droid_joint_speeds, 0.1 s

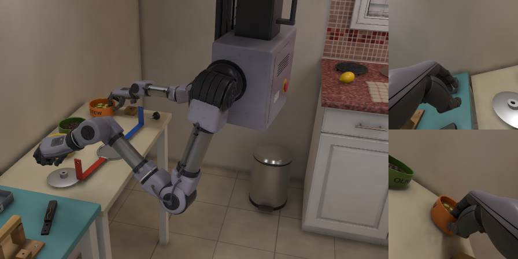R joints 43 6 41 24 -22 -22, 773 -315 40, 45 3 -89, 89 5 45, 1, tips 15 38 124, 21 54 125, 5 55 125, -11 40 64, -27 38 58. L joints 8 10 119 -7 -73 37, 545 344 179, 39 -8 -92, -81 -50 -30, 23, tips 15 -28 124, 22 -66 126, 5 -66 125, -11 -40 66, -27 -38 59. Torso joints 555. Base. Camera -355 1205 932, 37 -80 -48, -90 -43 2

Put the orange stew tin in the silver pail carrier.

[0.00, 0.00, 0.00, 0.00, 0.00, 0.00, 1.00, 0.000, 0.000, 0.000, 0.000, 0.000, 0.000, 0.000, 0.000, 0.000, 0.000, 0.000, -0.018, 0.000, 0.000, -0.012, 0.00, 0.00, 0.00, 0.00, 0.00, 0.00, 0.75, 0.000, 0.000, 0.000, 0.000, 0.000, 0.000, 0.000, 0.000, 0.000, 0.000, 0.000, 0.000, 0.000, 0.000, 0.000, 0.000, 0.000, 0.000, 0.00]
